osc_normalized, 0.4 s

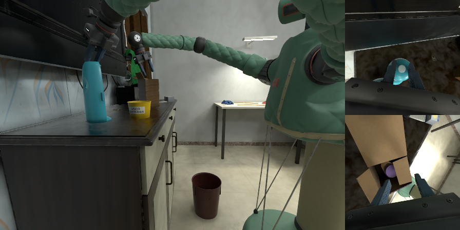R 856 -266 1186, -29 -30 -91, -63 -65 41, 60. L 964 191 1191, 63 -28 -72, -40 -91 0, 28. Base. Camera 597 786 1077, 10 -98 -17, -100 -9 -2

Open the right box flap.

[-0.068, -0.071, -0.199, -0.037, 0.037, 0.000, -0.08, -0.003, -0.005, 0.003, 0.000, 0.000, 0.000, 0.48, 0.000, -0.001, 0.000]
